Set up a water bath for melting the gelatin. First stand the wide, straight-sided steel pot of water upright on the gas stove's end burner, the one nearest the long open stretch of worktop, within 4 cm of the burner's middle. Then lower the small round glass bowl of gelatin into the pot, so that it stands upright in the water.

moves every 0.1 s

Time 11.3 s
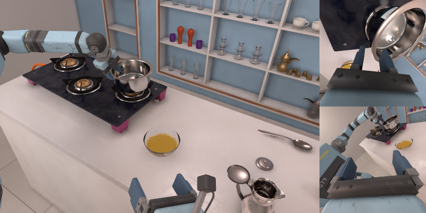C537 R500612334459507591587534536094e474683242 L452643496523593530556462573039e342604490

L515498457503508497500
L519506453503510497500
L520511453502510498504
L521513454501510498500
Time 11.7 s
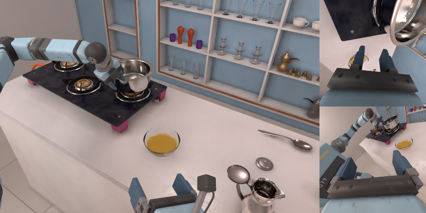C537 R500612334459507591587534536094e474683242 L459644476530590530564457563043e350614492

L521514454501511499500
L520514453501511500500
L520515453500511500500
L521517455499511501500e541533494
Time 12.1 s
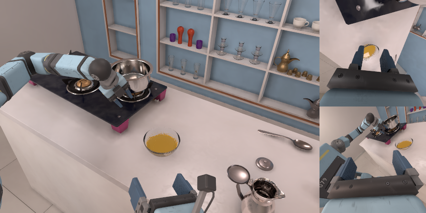C537 R500613334459507591587534536094e474683242 L468651455536590526574456551043e367630492

L521519456498510503503e542530492
L521523458498510504500
L521527461498510504500
L520529469497510504500
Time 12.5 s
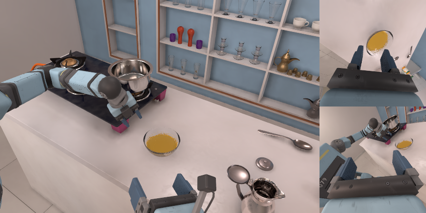C537 R500613334459507591587534536094e474683242 L478661437534592518583461540046e385643487

L517529478497509504500
L511525488498506503500
L506517496499504502500
L503509500
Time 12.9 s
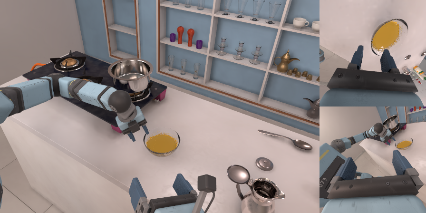C537 R500613334459507591587534536094e474683242 L483671431531594512589467532046e391649484

hold
hold
hold
hold
L503509501
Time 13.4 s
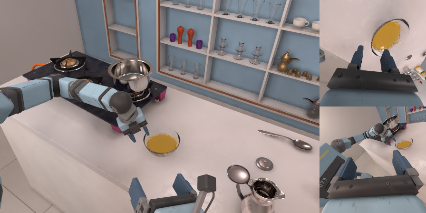C537 R500612334459507591587534536094e474683242 L483672431531594512589467532046e391649484

L506519502499500500485
L510529503
L511534504500500500478
L509528504
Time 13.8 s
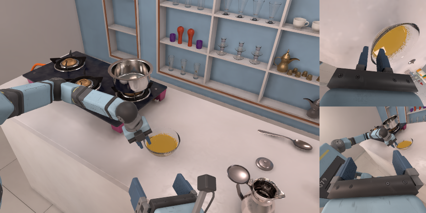C537 R500613334459507591587534536094e474683242 L488685432531595511589468532024e391653482

L506518502
L502509500
hold
hold
L500499500500500500476
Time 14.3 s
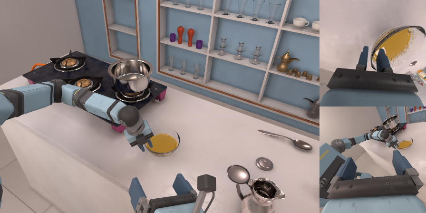C537 R500612334459507591587534536094e474683242 L489689432531594511589467532024e391655481

hold
hold
hold
hold
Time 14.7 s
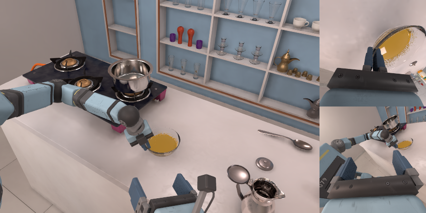C537 R500613334459507591587534536094e474683242 L489689432531595511589467532006e391655481

hold
L500500501
hold
hold
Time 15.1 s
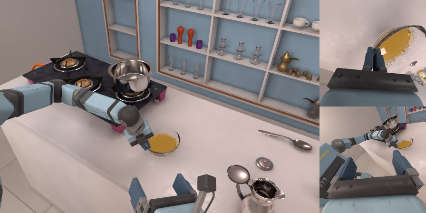C537 R500612334459507591587534536094e474683242 L489689432530595511589468532006e391655481

hold
L500492500
L500483500
L501471501
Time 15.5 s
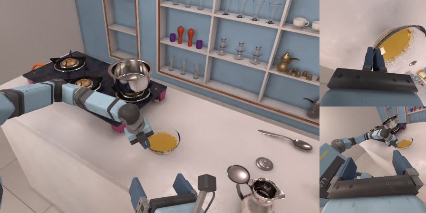C537 R500613334459507591587534536094e474683242 L489686433530595511589468533006e392654482

L499460502
L498451505501499499500
L496449508501497499500
L495449513500494499500
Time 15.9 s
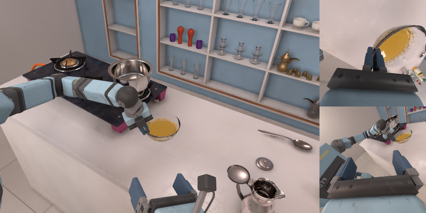C537 R500613334459507591587534536094e474683242 L488666435529595512588468534006e394648484

L493450519500492499500
L490453525501492499500
L488458529501492499500
L485463535500491499500
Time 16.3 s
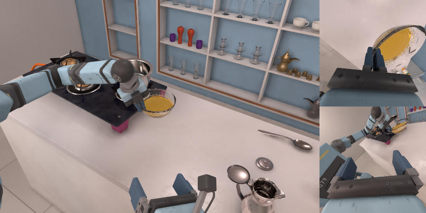C537 R500613334459507591587534536094e474683242 L484648443528595515584469544006e392639487

L484467540500491499500
L483473543501491499500
L481479544501491499500
L480484546501491499500
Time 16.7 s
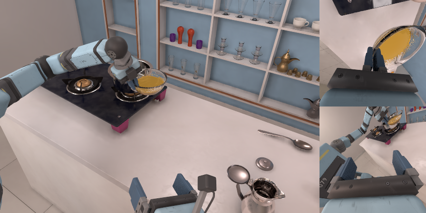C537 R500613334459507591587534536094e474683242 L477636461526595518577469555006e380631491

L480488547501491499500
L481491548501491499500
L480494548501491499500
L480497549501491499500
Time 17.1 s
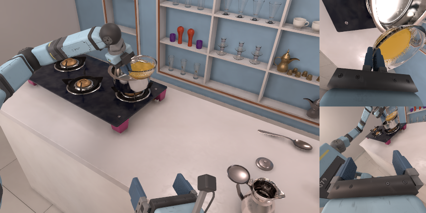C537 R500613334459507591587534536094e474683242 L467631485523595522568469566006e365623493

L480499548501491500500
L482499542501492500500
L485499535502493499500
L489499526502495499500
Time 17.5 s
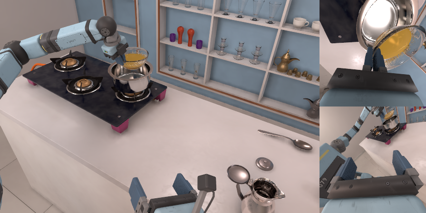C537 R500613334459507591587534536094e474683242 L460632502520595524560469574006e354616492

L492499517501497499500
L496499508
hold
hold
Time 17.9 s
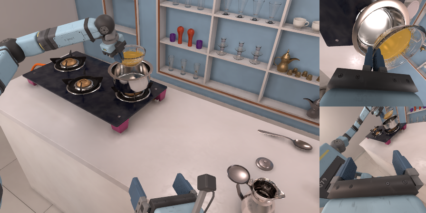C537 R500613334459507591587534536094e474683242 L457632509519595525557468576006e352614492

hold
L500498499502500499500
L500502500
L500509500
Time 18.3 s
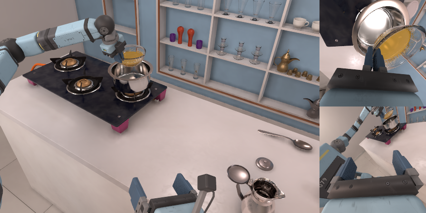C537 R500613334459507591587534536094e474683242 L457633509520595526557467575006e351614492

L501519501
L501529502
L502536502
L502539502
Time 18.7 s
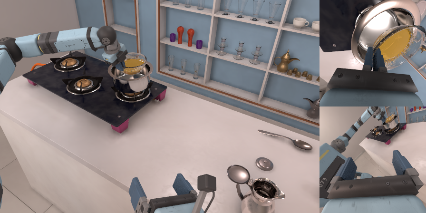C537 R500613334459507591587534536094e474683242 L458643510520595526557467575006e350613492

L502535503
L502526503
L502517501
L501511501
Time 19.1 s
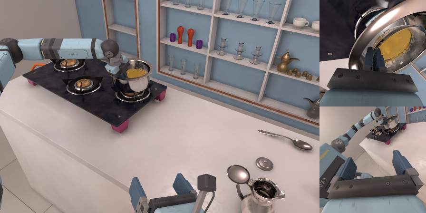C537 R500613334459507591587534536094e474683242 L459658511520595526557467575006e350614492

L500505501
hold
hold
L500501500499500500510
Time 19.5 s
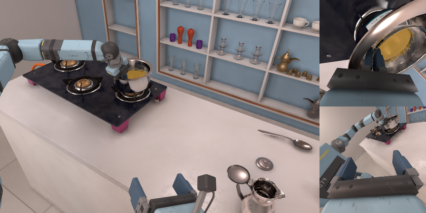C537 R500613334459507591587534536094e474683242 L459660511520594527557467575006e350614492

L501501501499500500506
hold
L500499500
L498493498
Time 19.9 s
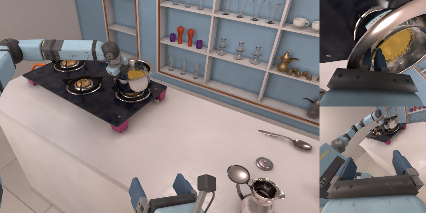C537 R500613334459507591587534536094e474683242 L459660511520595526557468575012e350614492

L497485496
L495476493
L493468491501500500532
L492460489502500499500
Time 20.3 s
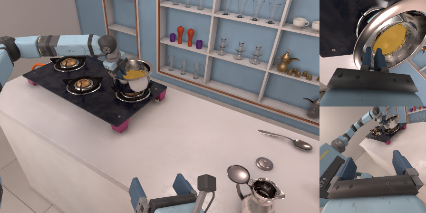C537 R500613334459507591587534536094e474683242 L457650509520594526557467575012e348611492

L492456489504500498540
L492460490504500497540
L493466492504500497540
L495475494503500497532
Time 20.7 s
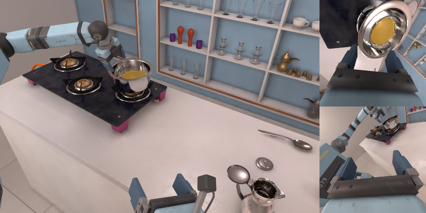C537 R500612334459507591587534536094e474683242 L454632504524592532556460573083e344607491

L497484496502500498500
L499492498
hold
hold
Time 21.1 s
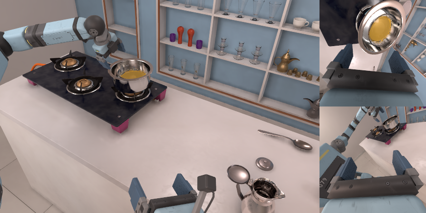C537 R500613334459507591587534536094e474683242 L453628503526591534555458572094e343606490

hold
hold
hold
hold
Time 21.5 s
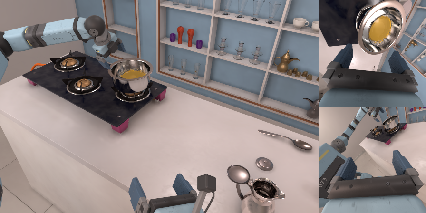C537 R500612334459507591587534536094e474683242 L453628503526591534555458572094e343606490

hold
hold
hold
hold
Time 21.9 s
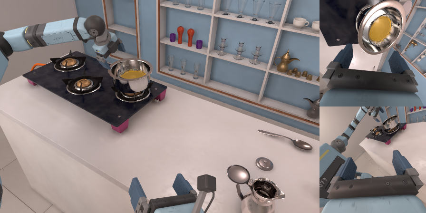C537 R500612334459507591587534536094e474683242 L453628503526591534555458572094e343606490

hold
hold
hold
hold
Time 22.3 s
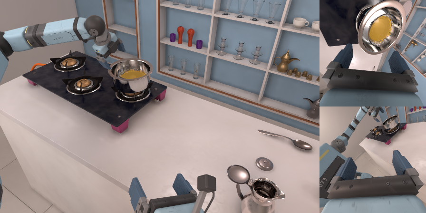C537 R500612334459507591587534536094e474683242 L453628503526591534555458572094e343606490

hold
hold
hold
hold
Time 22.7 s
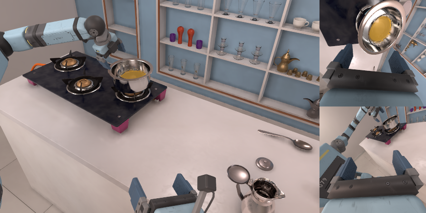C537 R500612334459507591587534536094e474683242 L453628503526591534555458572094e343606490

done
